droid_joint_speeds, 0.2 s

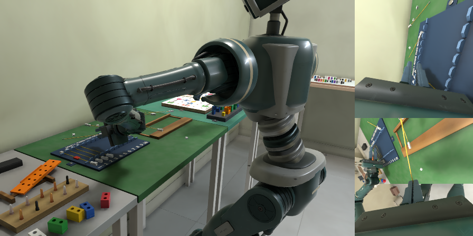R joints 65 46 -62 125 -85 73 68, 353 -47 160, -6 60 -79, 7 -79 -61, 2. L joints 60 82 -98 128 -17 -51 15, 467 342 63, 91 5 -41, -41 -4 -91, 12. Torso joints 349. Base. Camera -419 870 446, 66 -69 -30, -71 -70 4

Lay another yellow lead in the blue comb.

[-0.33, 0.57, 0.48, -0.24, 0.98, -0.05, -1.23, 1.00, -0.42, 0.04, 0.00, 0.00, -2.10, 0.62, 1.10, 0.89, 0.000, 0.000, 0.000, 0.00]
